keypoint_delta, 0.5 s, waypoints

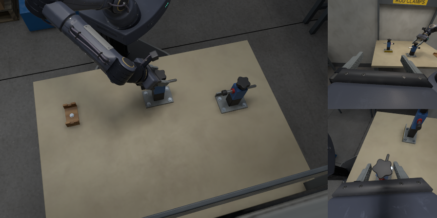R 32 907 562, 57 73 39, 57 0 -82, 63. L 291 748 1125, 24 16 -96, -97 4 -24, 110. Base. Camera 1074, 5 90 42, 100 -5 0

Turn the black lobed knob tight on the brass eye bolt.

R547469515380555441424555486 L500500500 B500500500
